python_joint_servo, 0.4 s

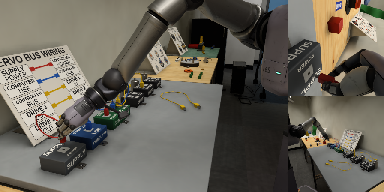R joints 118 -14 -6 84 -30 27 -25, 665 -80 908, 61 -34 -72, 50 87 2, 3, tips 14 27 105, 14 47 106, 6 38 52, -8 36 47. Torso joints 791. Base. Camera 560 538 1209, -18 -93 -31, -98 19 0
arm.servo_j([2.052, -0.238, -0.099, 1.459, -0.528, 0.468, -0.436])
arm.gripper.move(0.003)
arm.move_thumb(0.014, 0.027, 0.105)
arm.move_index(0.014, 0.047, 0.106)
arm.move_middle(0.006, 0.038, 0.052)
arm.move_ring(-0.008, 0.036, 0.047)
torso.move(0.791)
base.move(0.000, 0.000, 0.000)

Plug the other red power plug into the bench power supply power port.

arm.servo_j([2.013, -0.225, -0.086, 1.448, -0.433, 0.501, -0.544])
arm.gripper.move(0.000)
arm.move_thumb(0.017, 0.039, 0.101)
arm.move_index(0.015, 0.036, 0.102)
